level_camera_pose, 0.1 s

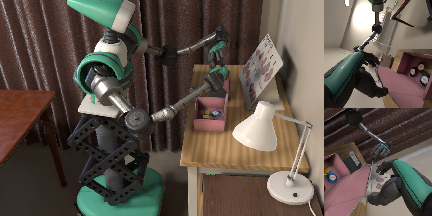R 230 747 1398, 45 77 45, -11 -45 88, 68, tips 15 5 124, 24 88 126, 6 88 125, -10 40 66, -22 39 59. L 239 762 1596, 18 77 -61, 64 37 67, 68, tips 15 -5 124, 24 -88 125, 6 -88 125, -10 -40 66, -21 -39 59. Base. Camera 1798, -3 52 85, 100 5 0
R557687600545577545489455588068t500500500i500500500m500500500r500500500l500500500 L560691649518577439564537567068t500500500i500500500m500500500r500500500l500500500 B500500500

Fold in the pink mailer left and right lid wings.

R560687598542575551472457586069l501500500 L567687647518574435568538562068i500501500m500501500
